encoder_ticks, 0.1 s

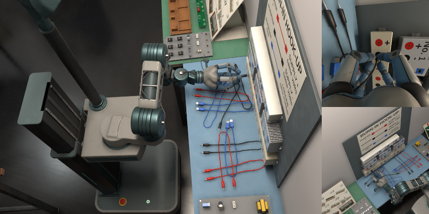R joints 10 -91 60 117 79 -11 130, 595 268 88, 98 6 -18, 17 -70 69, 19, tips 0 -19 158, 20 0 158, 0 20 158, -20 0 158. Torso joints 528. Base. Camera 469 -580 1377, -15 48 -87, 99 3 -16
2158,1009,2734,3378,2947,1919,3530,19,0,-19,158,20,0,158,0,20,158,-20,0,158,528,0,0,2048

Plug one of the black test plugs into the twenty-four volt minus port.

2157,1013,2735,3375,2948,1918,3528,10,0,-13,158,15,0,158,0,15,158,-14,0,158,528,0,0,2048
